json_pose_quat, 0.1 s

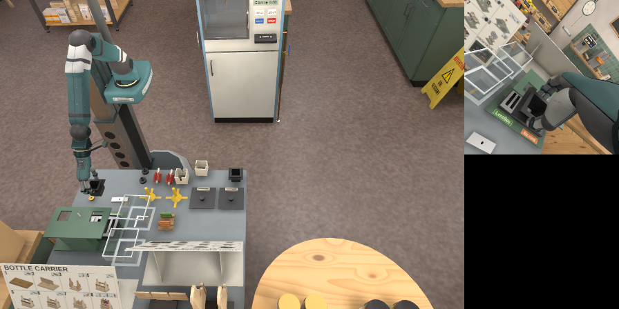R 66 -616 1006, -2 -1 -100, 1 -100 1, 52, tips 15 12 125, 24 79 125, 7 80 125. Base. Camera 771 -1317 2067, -9 64 -76, 100 7 -5
{"arm": {"position": [0.066, -0.616, 1.006], "rotation": [0.006, 1.000, 0.006, -0.009], "gripper": 0.052, "thumb": [0.015, 0.012, 0.125], "index": [0.024, 0.079, 0.125], "middle": [0.007, 0.080, 0.125]}, "base": [0.000, 0.000, 0.000]}

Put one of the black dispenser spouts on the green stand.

{"arm": {"rotation": [0.006, 1.000, 0.006, -0.010], "gripper": 0.037, "thumb": [0.017, 0.037, 0.121], "index": [0.023, 0.067, 0.123], "middle": [0.006, 0.068, 0.122]}, "base": [-0.048, 0.000, -0.006]}
